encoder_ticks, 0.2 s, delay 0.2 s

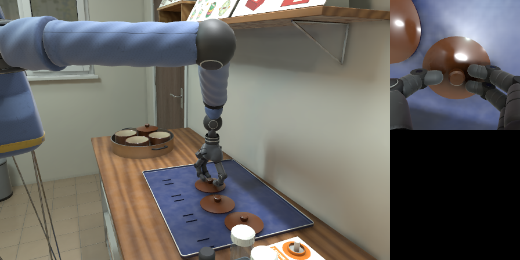R joints 96 52 -123 101 -61 -2 51, 719 -410 29, -1 0 -100, 7 100 0, 39, tips 0 -31 158, 15 30 160, -15 30 160. Torso joints 796. Base. Camera -81 -1188 599, 64 71 -29, 74 -67 2
3140,2638,643,3192,1350,2028,2629,39,0,-31,158,15,30,160,-15,30,160,796,0,0,2048

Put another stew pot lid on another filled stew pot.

3135,2639,643,3192,1355,2023,2627,39,0,-31,158,15,30,160,-15,30,160,796,0,0,2048
